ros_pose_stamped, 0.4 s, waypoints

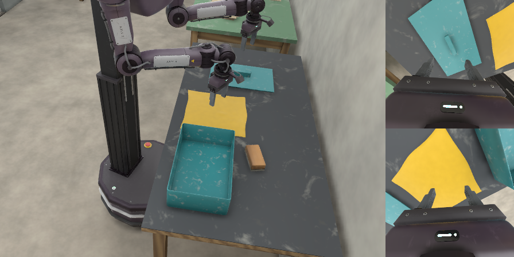R 378 17 128, -1 0 -100, -26 -96 0, 73. L 375 415 187, -1 0 -100, -26 -96 0, 77. Base. Camera 670 -1031 964, -26 68 -69, 91 41 7
right_pose: {position: {x: 0.3776, y: 0.0170, z: 0.1281}, orientation: {x: 0.991, y: -0.133, z: -0.004, w: 0.002}}
right_gripper: {position: 0.0728}
left_pose: {position: {x: 0.3745, y: 0.4148, z: 0.1867}, orientation: {x: 0.991, y: -0.133, z: -0.003, w: 0.000}}
left_gripper: {position: 0.0772}
base: {forward: 0.0000, left: 0.0000, turn_left: 0.000}

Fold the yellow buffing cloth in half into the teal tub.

right_pose: {position: {x: 0.3836, y: -0.0078, z: 0.0954}, orientation: {x: 0.940, y: -0.341, z: -0.003, w: 0.001}}
right_gripper: {position: 0.0503}
left_pose: {position: {x: 0.3507, y: 0.3167, z: 0.1291}, orientation: {x: 0.940, y: -0.342, z: 0.000, w: -0.001}}
left_gripper: {position: 0.0502}
base: {forward: 0.0000, left: -0.0001, turn_left: 0.000}
